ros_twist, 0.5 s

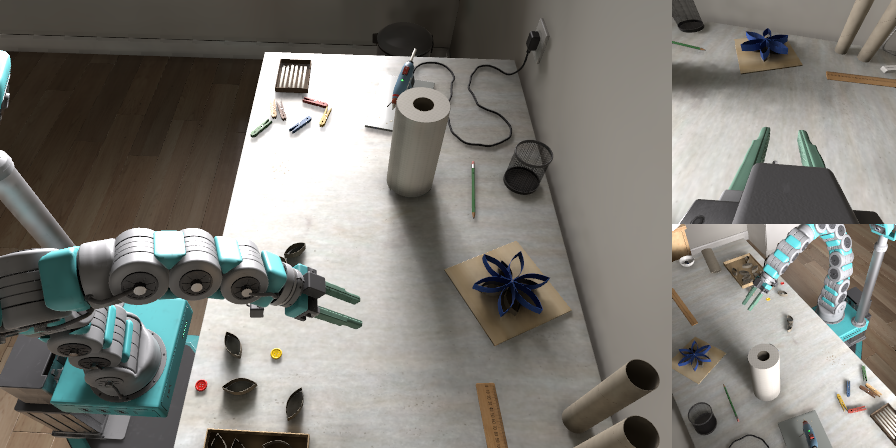R 580 -4 104, 75 7 -66, 10 -100 0, 37. Camera 568 -392 895, -3 59 -81, 100 5 0

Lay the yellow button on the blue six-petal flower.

twist: {linear: {x: -0.213, y: -0.081, z: -0.018}, angular: {x: 0.01, y: -0.06, z: -0.05}}
gripper: {position: 0.037}
